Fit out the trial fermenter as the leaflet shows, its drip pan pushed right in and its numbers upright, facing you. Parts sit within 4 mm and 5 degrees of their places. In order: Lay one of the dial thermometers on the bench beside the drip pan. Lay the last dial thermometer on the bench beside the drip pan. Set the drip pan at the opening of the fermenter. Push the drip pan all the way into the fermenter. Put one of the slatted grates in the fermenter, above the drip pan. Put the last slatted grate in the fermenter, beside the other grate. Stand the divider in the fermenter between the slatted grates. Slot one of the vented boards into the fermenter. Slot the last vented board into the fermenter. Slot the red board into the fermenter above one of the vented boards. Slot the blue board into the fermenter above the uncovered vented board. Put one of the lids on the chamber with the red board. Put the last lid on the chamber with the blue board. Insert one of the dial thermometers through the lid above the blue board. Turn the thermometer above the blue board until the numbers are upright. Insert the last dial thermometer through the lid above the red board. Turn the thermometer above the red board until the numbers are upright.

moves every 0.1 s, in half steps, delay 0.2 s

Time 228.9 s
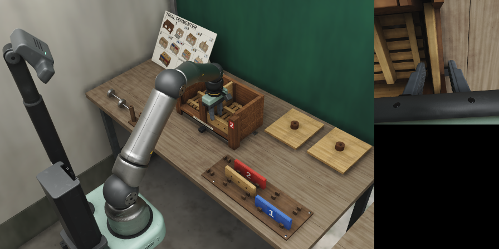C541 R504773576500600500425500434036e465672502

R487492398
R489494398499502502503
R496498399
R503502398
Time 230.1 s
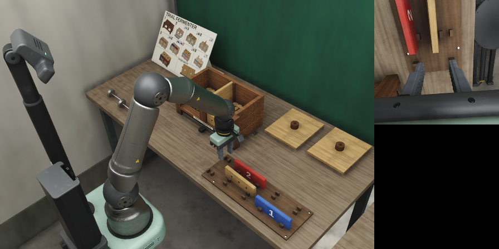C541 R512775515500600501423501436039e458657473

R521510479
R508504493500500500500
hold
hold
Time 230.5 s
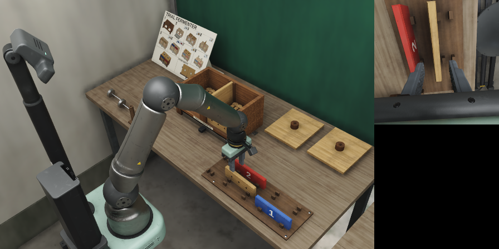C541 R521779506500600500422500437039e464659471

R498526504
R498554504
R498564504
R497556501
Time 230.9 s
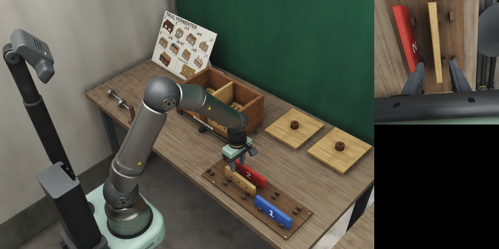C541 R520783506500600500422500437039e467661473

R498542499
R500528500
R500512500
hold
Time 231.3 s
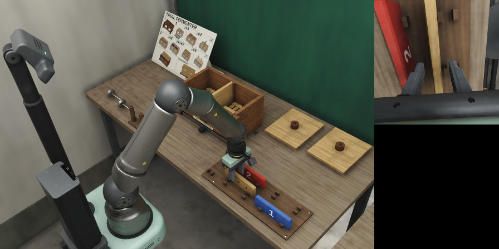C541 R520794507500600500422500437039e473665475

hold
R500500500500500500461
hold
hold
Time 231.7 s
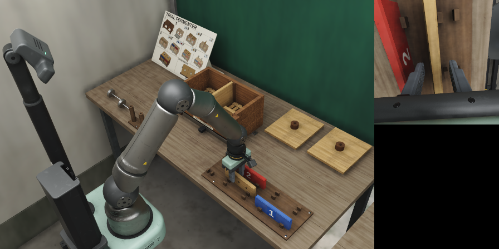C541 R520795507500600500422500437031e473665476

hold
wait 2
R500476500
R498452504
R494432519
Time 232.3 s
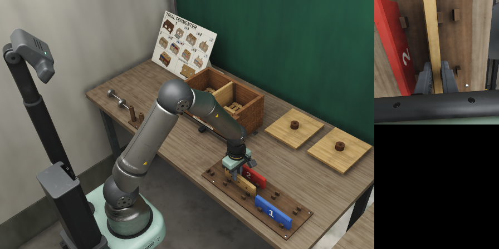C541 R520795507500600500422500437014e472664475

R485426537
R474434563e463480503
R465448581500498500500
R465456587
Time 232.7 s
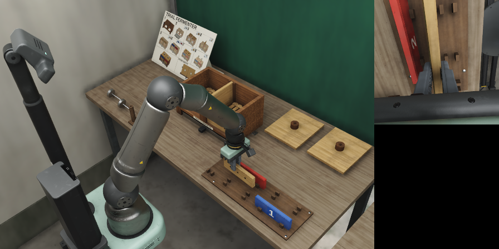C541 R518780512500600500422500437014e463659474

R462456588
R462456588
R464458589500498500500
R464458589
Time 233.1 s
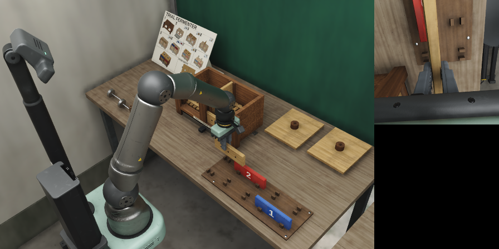C541 R510771529500600500423500436014e459658478

R462460588
R461462590
R463464591500498500500
R462466593
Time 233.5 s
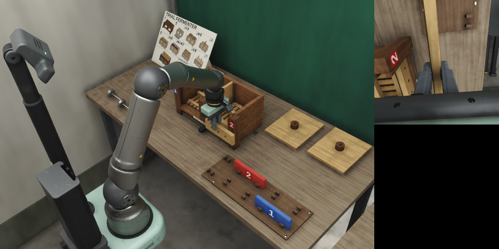C541 R501761551500600500423500436014e456659487

R460470592
R459472594e506526545
R461474594502498501500
R464476593
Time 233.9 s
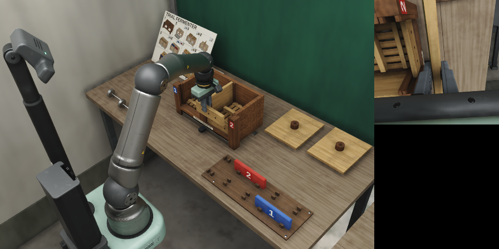C541 R494754569500600500424500435014e455662494

R459476594
R459478594
R460480596500498500500
R460482596
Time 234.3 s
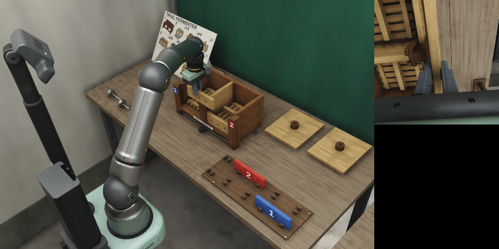C541 R484748592500600500425500434014e455672510

R462488588
R474510561
R489532530
R498526510
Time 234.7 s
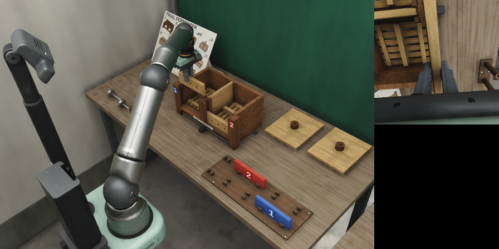C541 R475745612500600500425500434014e453686526

hold
hold
hold
R500512500
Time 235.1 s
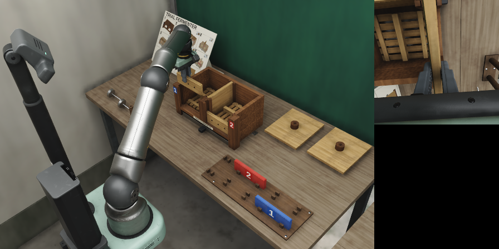C541 R475750614500600500425500434014e453687527

R500522500
R502528501
R502532501
R500544500
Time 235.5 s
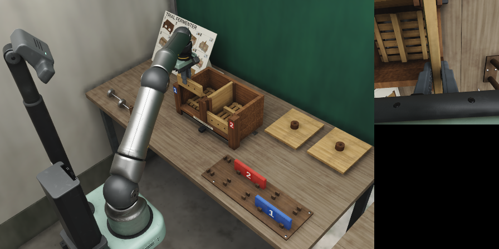C541 R475754614500600500425500434014e453687527

R500556500
R500562500
R500564500e513514506
R498564499e513516506
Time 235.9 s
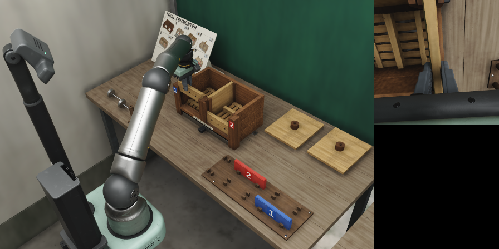C541 R475763615500600500425500434014e454689528

R500562500
R500552500
R500542500
R501530498
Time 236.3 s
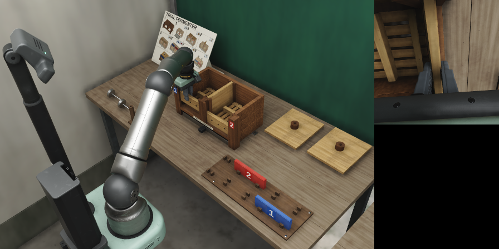C541 R475779615500600500425500434014e456694530

R500520500
R500510500
hold
hold
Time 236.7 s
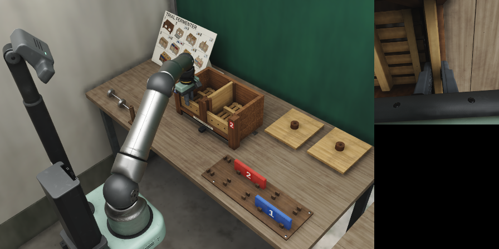C541 R475784614500600500425500434014e456695531

R500500500500500500522
hold
hold
hold
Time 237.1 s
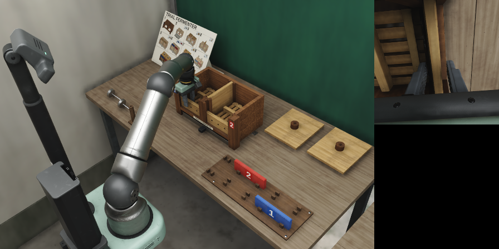C541 R475784614500600500425500434036e456695531

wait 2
R500470500
R501438498
R503414493
R510408483
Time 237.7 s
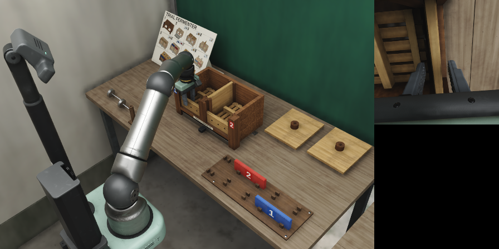C541 R475777614500600500425500434036e456693530

R523416460
R535432437
R546452420e517440433
R549466412e519444430
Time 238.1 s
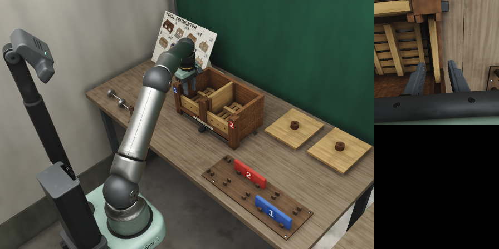C541 R480759606500600500425500434036e456681520

R550472411
R549474412500500500503
R552480410
R552486410
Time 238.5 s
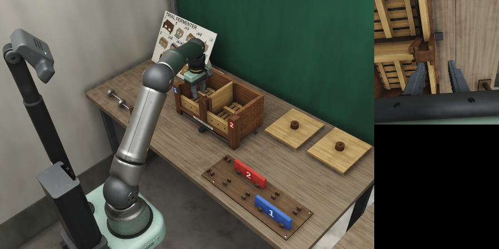C541 R490752586500600501425501434039e458670505

R550494409
R550504409
R552514410
R551522411
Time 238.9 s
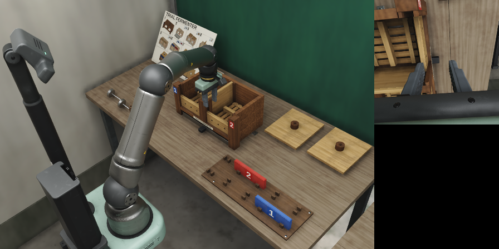C541 R502751566500600501425501434039e458663492

R549532412e514492460
R548540414
R546546418
R546550420
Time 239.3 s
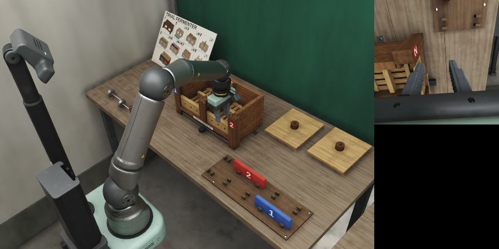C541 R511757549500600501425500434039e460661485

R545552421
R545554421
R545554421
R543552425
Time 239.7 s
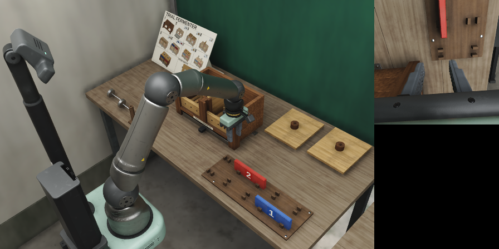C541 R521768531500600501425500434039e464661480

R535542437
R523530455e524510482
R513514477
R506504492
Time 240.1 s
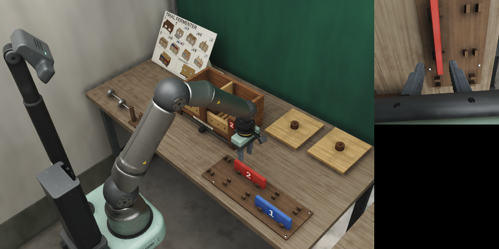C541 R530779516500600500425500434039e472664475

R500500500
hold
R500504500
R499528502
R498554504
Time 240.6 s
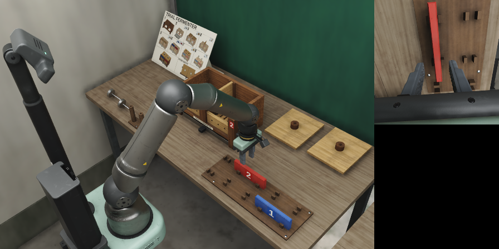C541 R531779515500600500425500434039e472664474

R499562502
R497558501
R498542499
R500526500
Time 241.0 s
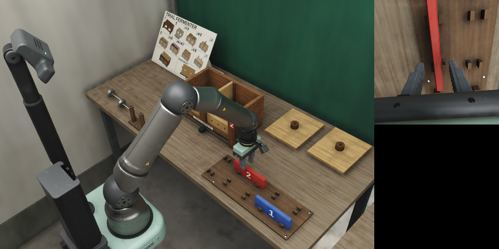C541 R531790515500600500425500434039e478669478

R500512500
hold
R500500500
R500500500500500500461
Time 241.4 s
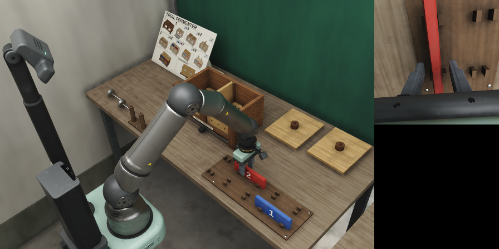C541 R531795515500600500425500434039e480671479

hold
hold
hold
hold
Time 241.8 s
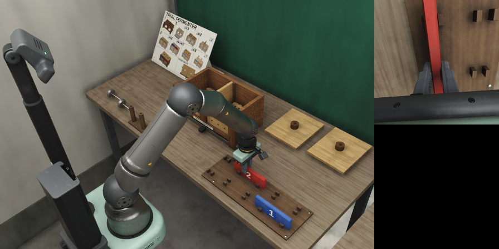C541 R531795515500600500425500434014e480671479

hold
R500476500
R500450500
R499426502
R499410506
R492406523e458470485
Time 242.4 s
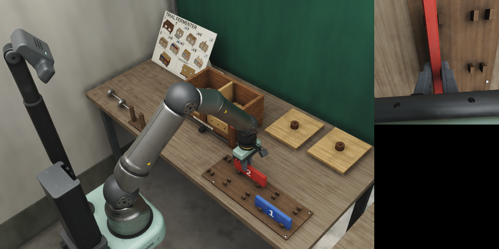C541 R530790515500600500425500434014e477669477

R483414543
R476428562
R470438576
R467446582
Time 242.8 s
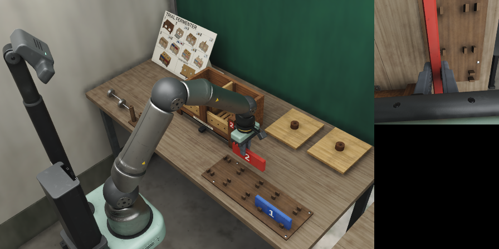C541 R529771520500600500425500434014e468662475

R468448584
R468452584
R465456585
R464462589
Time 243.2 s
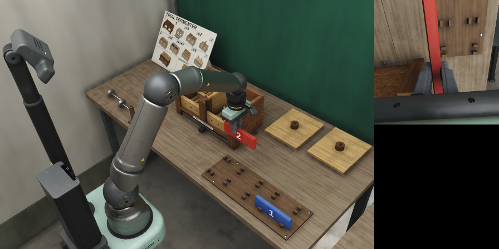C541 R522758537500600500425500434014e463661480

R465466592
R465474592
R464478593e508524545
R464482593
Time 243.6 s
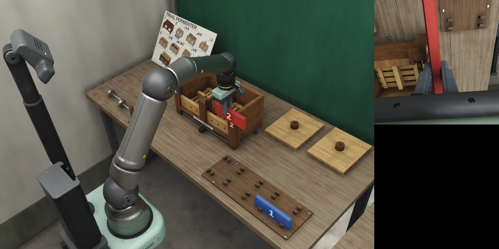C541 R513748559500600500425500434014e462664491

R466488588
R474512561
R489534528
R499526506
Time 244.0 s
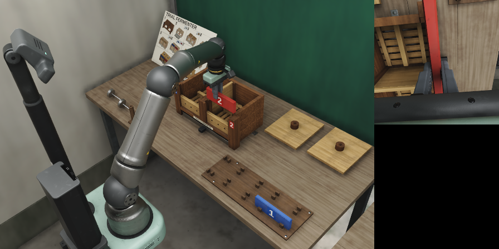C541 R505745579500600500425500434014e463670502

R499508502
R498500499
hold
R500502500
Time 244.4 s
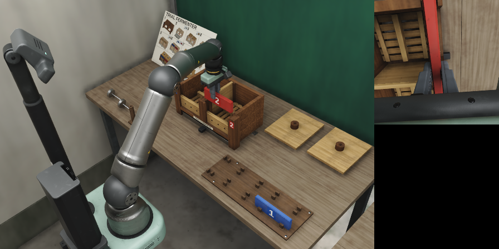C541 R505750581500600500425500434014e463671503

R500510500
R501520498
R503526499
R501532498
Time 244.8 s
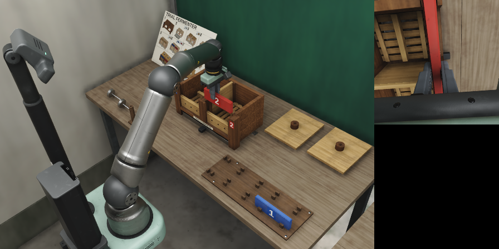C541 R504752581500600500425500434014e464671503

R500544500
R500552500
R500550500
R500540500
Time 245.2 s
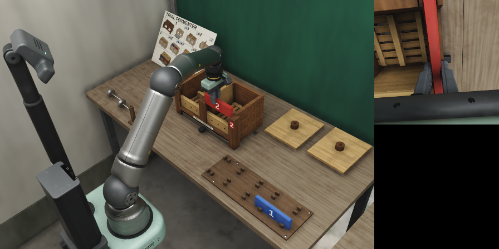C541 R505758581500600500425500434014e464673504

R500528500
R500520500
R500510500
R500502500
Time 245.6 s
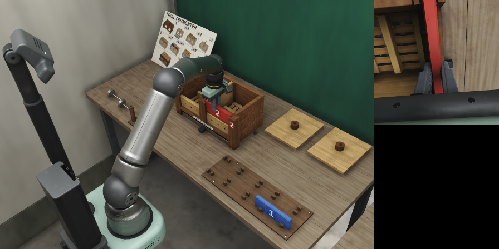C541 R505768581500600500425500434014e466675506

hold
hold
R500502500500498500522
hold
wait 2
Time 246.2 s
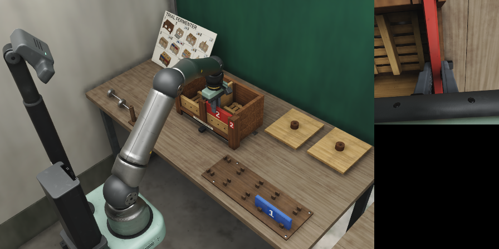C541 R505769581500600500426500433018e466675506

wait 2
R501468498
R503438493e494482480
R512436464e495470463
R525454430e493462448
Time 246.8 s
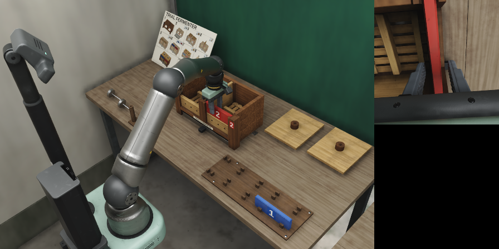C541 R505767581500600500426500433036e466675506

R533470409e493462439
R536486402e492466439
R538494398e493470442
R537494396498502499503
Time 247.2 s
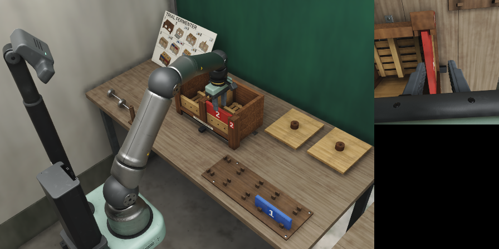C541 R510756567500600501426501433036e464667495

R537496396
R538500398
R538506397499500502500
R538512398
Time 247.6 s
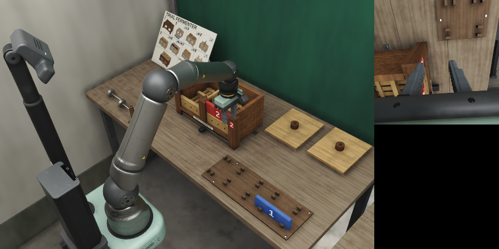C541 R519754542501600500425501434039e461660480

R537518400
R537522400
R536526402
R536532402
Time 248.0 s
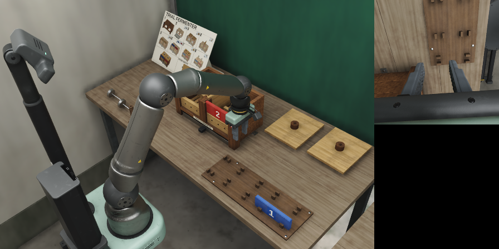C541 R527758520500600500425500434039e461658472

R535538404e522506466
R535540404
R534542406
R533544408
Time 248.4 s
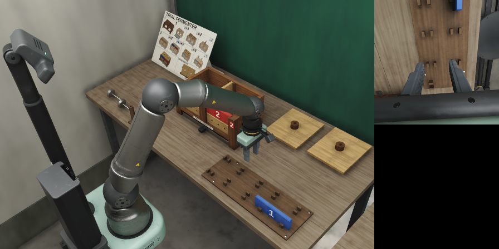C541 R535765498500600500425500434039e466659465

R534544406
R533542409
R527534427
R520524447
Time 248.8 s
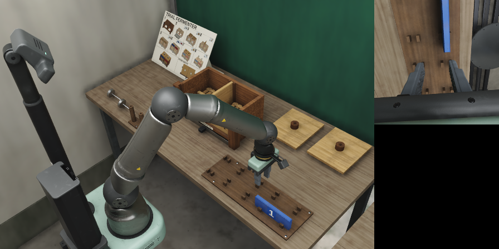C541 R542775477500600500425500434039e473663459

R511512472
hold
hold
hold
